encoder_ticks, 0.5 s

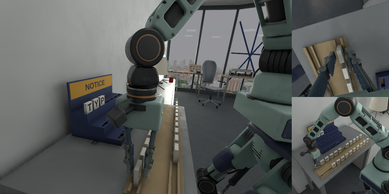R joints -37 42 -5 100 6 38 -60, 451 281 51, -1 0 -100, 100 -2 -1, 30. Torso joints 374. Base. Camera 392 544 312, 18 -94 -28, -98 -21 6
1628,2531,1995,3187,2117,2481,1364,30,374,0,0,2048

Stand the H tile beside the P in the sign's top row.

1634,2530,1999,3192,2120,2472,1359,0,374,0,0,2048
